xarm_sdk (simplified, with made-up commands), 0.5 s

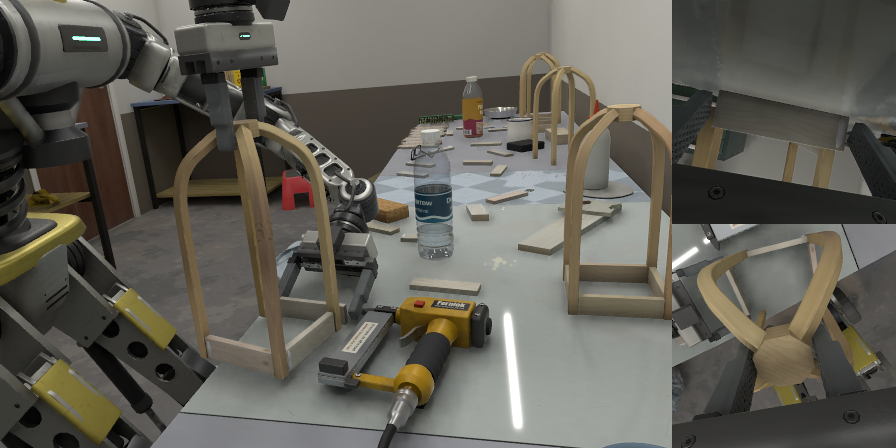R 323 -107 279, 0 0 -100, -47 -88 0, 43. L 373 -13 18, -32 -80 -50, 93 -37 0, 110. Base. Camera 474 -738 359, -8 95 -29, 99 5 -9
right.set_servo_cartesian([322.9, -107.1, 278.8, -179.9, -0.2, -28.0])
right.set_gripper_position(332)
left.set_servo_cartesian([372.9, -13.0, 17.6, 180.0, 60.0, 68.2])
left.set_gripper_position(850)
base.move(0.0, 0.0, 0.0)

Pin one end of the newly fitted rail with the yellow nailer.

right.set_servo_cartesian([322.9, -107.1, 279.2, -179.9, -0.3, -28.0])
right.set_gripper_position(258)
left.set_servo_cartesian([385.8, -12.0, 47.9, 180.1, 46.9, 68.4])
